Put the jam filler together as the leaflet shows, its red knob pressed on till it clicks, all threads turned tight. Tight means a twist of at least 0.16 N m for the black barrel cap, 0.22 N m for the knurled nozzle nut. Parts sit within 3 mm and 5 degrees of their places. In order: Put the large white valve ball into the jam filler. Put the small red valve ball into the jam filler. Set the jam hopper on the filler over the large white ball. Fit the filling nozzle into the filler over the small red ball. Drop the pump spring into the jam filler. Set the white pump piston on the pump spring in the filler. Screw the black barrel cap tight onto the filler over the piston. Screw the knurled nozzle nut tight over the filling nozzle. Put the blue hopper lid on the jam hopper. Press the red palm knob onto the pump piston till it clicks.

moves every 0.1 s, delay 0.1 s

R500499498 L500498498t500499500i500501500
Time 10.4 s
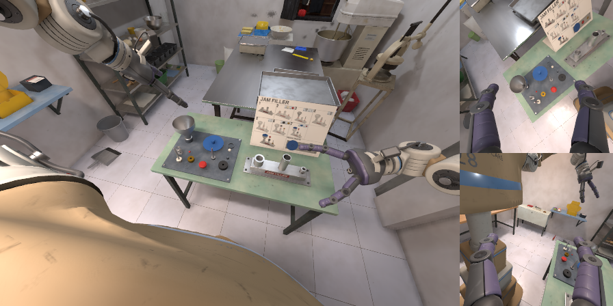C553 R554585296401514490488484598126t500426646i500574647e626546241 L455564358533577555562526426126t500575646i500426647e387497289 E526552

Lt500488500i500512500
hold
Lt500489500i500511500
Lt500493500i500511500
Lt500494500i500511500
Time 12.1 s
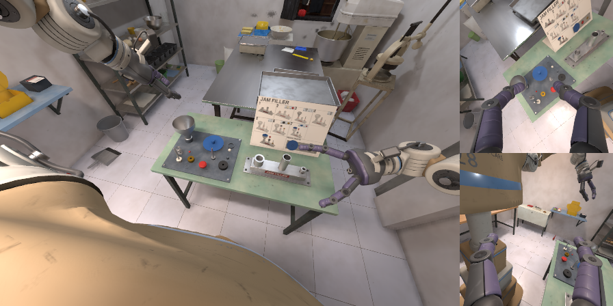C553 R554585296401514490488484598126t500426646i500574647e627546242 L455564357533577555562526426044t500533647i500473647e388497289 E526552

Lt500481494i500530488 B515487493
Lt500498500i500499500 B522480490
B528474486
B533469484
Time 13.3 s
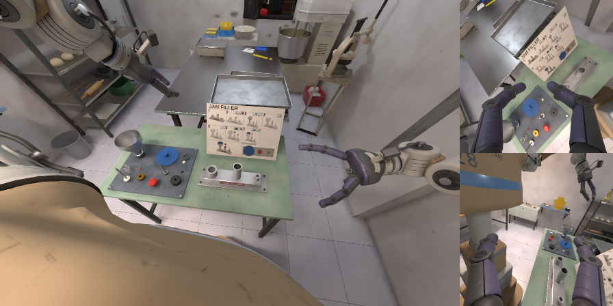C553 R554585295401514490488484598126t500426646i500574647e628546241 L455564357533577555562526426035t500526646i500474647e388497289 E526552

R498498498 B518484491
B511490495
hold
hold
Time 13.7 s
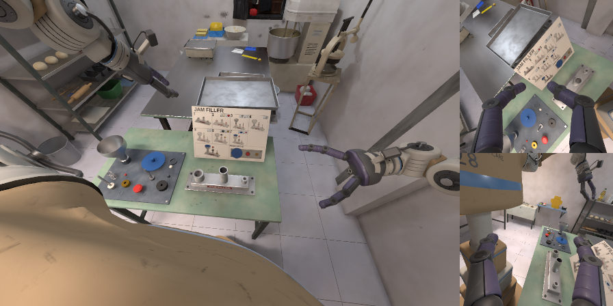C553 R553585295401514490488484598126t500426646i500574647e625546241 L455564356533577555562526426035t500526646i500474647e386497287 E526552

hold
hold
hold
hold
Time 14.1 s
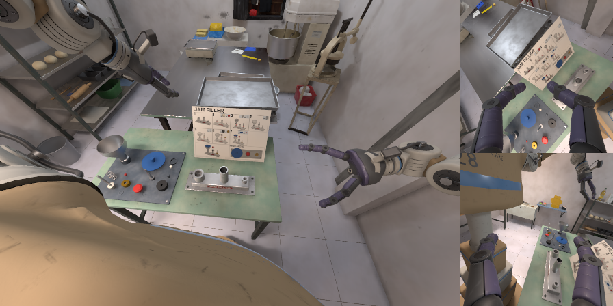C553 R554585296401514490488484598126t500426646i500574647e627546242 L455564357533577555562526426035t500526646i500474647e388497289 E526552

hold
hold
hold
hold
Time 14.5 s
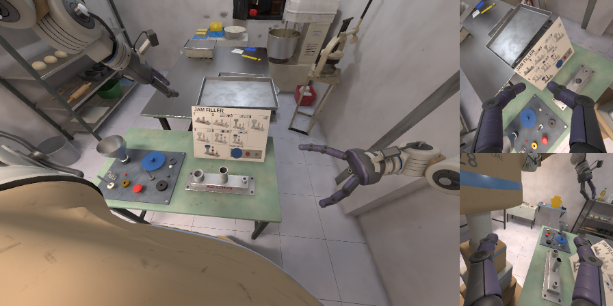C553 R554585296401514490488484598126t500426646i500574647e626546241 L455564357533577555562526426035t500526646i500474647e387497288 E526552

R500500499 L500499499
R500504499e499509501 L500504499e502504502
R500511498e499518500 L500511498e502512502
R501518498e499524501 L500517498e501518502
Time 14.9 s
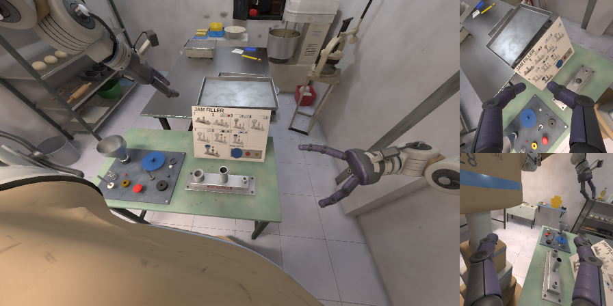C553 R554585296401514490488484598126t500426646i500574647e626549241 L455564357533577555562526426035t500526646i500474647e387498289 E526552

R501523498e497527503 L500522498e501522504
R500523498e496527504 L500523498e501522504
R499519499e497523504 L500520498e502520503
R500519499e497522504 L500519498e502519502
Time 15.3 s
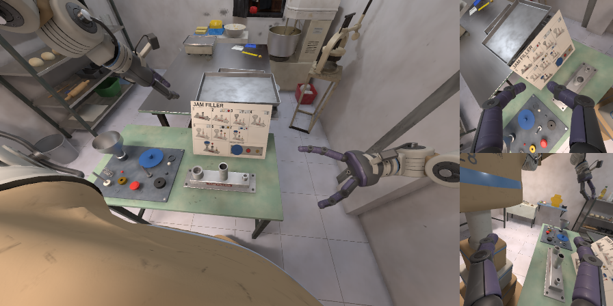C553 R554587296401514490488484598126t500426646i500574647e625551242 L455566357533577555562526426035t500526646i500474647e387499289 E526552

R500519498e497522503 L500518498e502519502
R500518498e498522503 L500517498e502519502
R500518498e497522504 L500517498e502519502
R500518498e496523504 L500518499e502519502
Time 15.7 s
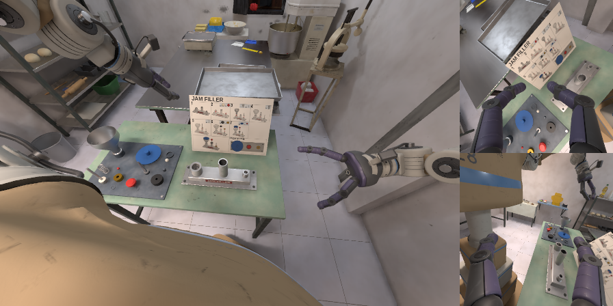C553 R554587296401514490488484598126t500426646i500574647e625553242 L455566357533577555562526426035t500526646i500474647e387499289 E526552

R500518499e496523505 L500518499e502519502
R500514499e497521504 L500514498e502518500
R500508498e497517504 L500508498e502513499
Re497508504
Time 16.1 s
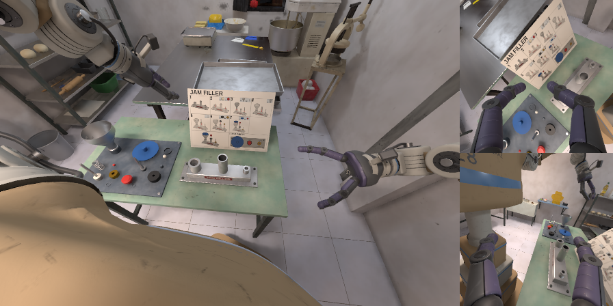C553 R554586295401514490488484598126t500426646i500574647e624553243 L455565356533577555562526426035t500526646i500474647e387498288 E526552

hold
hold
hold
hold
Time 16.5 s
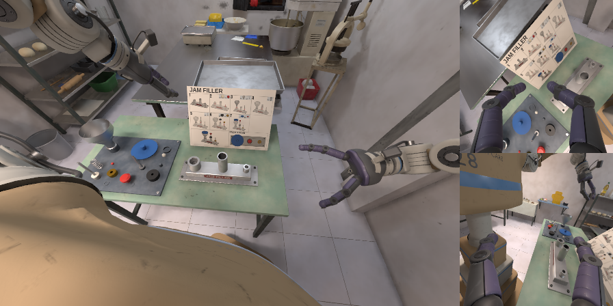C553 R554585295401514490488484598126t500426646i500574647e624553243 L455564357533577555562526426035t500526646i500474647e387498288 E526552

E507498
E530494
E561487
E586481
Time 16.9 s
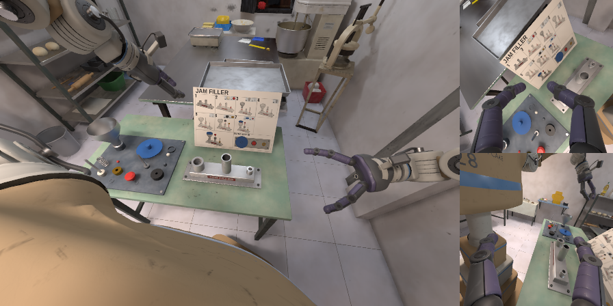C551 R561585289401514501498484599126t500426646i500574647e624553230 L469564361539577551554526420035t500526646i500474647e394498300 E532551

E594479
E580483
hold
hold
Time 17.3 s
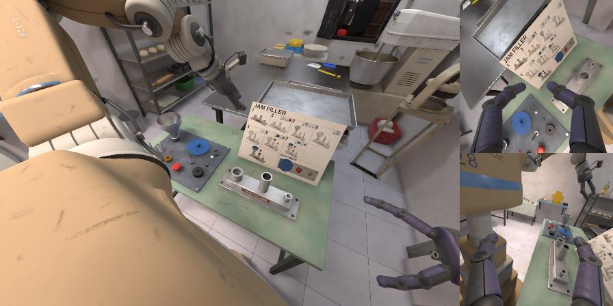C547 R578587265407514535532484593126t500426646i500574647e618555187 L517566363554577535523526406035t500526646i500474647e425500332 E552547

hold
hold
hold
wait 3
L497499505499497498500
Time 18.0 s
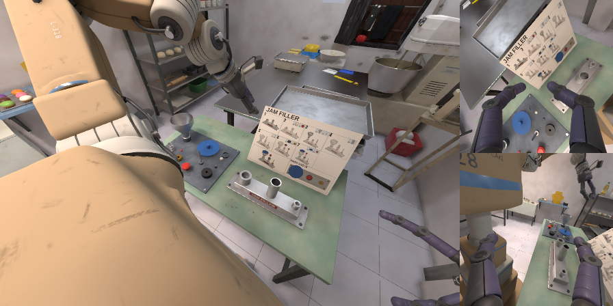C547 R579587263408514537535484592126t500426646i500574647e617555184 L520566363555577533521526406035t500526646i500474647e428500334 E554547

L493501519498491496500
L486506536496484493500
L478516550493478491500
L469532557491473491500e487548517
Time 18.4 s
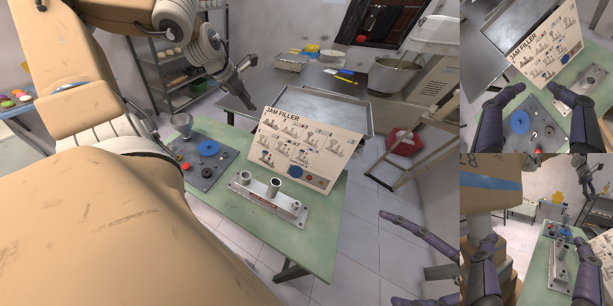C547 R579587263408514537535484592126t500426646i500574647e617555184 L516568374555574539538519409035t500526646i500474647e423509338 E554547

L463551555489470493500e491557518
L461570546487470497500e497563517
L464585531485473501500e505564516
L470592512485477505500e513563513
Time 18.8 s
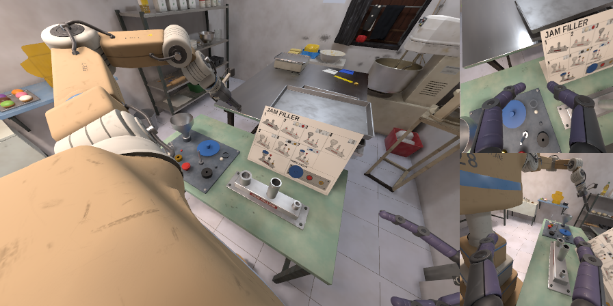C547 R579587263408514537535484592126t500426646i500574647e617555184 L501594396543578545573499431036t500526646i500474647e422535344 E554547

L479588495487482509500e519560510
L487579485488488510500e523553507
L494565481491492510500e525543505
L497546483494495508500e521531503
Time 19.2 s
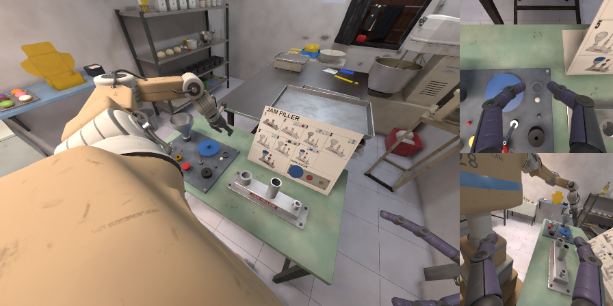C547 R579587262408514537535484592126t500426646i500574647e617555184 L493631394524591535587496450036t500526646i500474647e430556347 E554547

L499524488497498505500e513519501
L499509493e508508501
L499500498500500501500
hold
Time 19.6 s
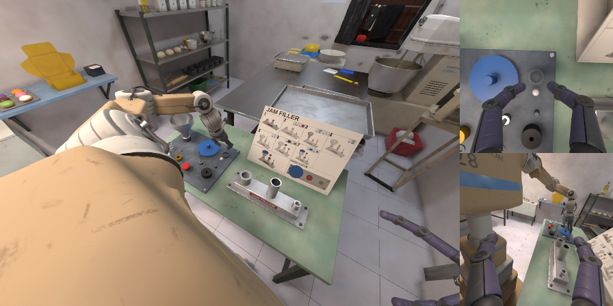C547 R579587262408514537535484592126t500426646i500574647e617555184 L492641391517593532588500453036t500526646i500474647e433560347 E554547

hold
hold
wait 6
L496504493
L492511488
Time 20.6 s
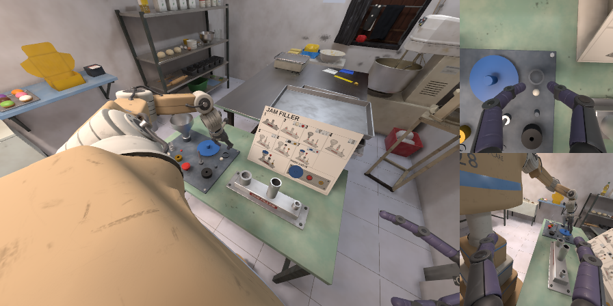C547 R579587262408514537535484592126t500426646i500574647e617555184 L492641391517593532588500453036t500526646i500474647e432560347 E554547

L491519486
L492524487
L494527491
L497526496
